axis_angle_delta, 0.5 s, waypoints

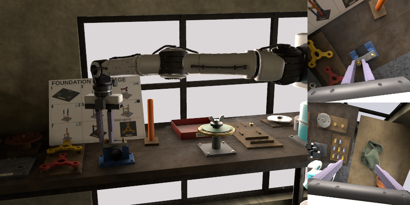R 347 -480 323, 0 0 -100, 0 -100 0, 128. L 373 729 90, 0 0 -100, -42 -91 0, 25. Base. Camera -718 797 471, 95 -22 -22, -23 -97 -3

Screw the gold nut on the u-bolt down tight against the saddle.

right position: 0.0 0.0 0.0
left position: -0.1 -0.1 0.0; rotation: 0.00 -0.02 1.00 23.2; gripper: 0.0
base: 0.0 0.0 0.0
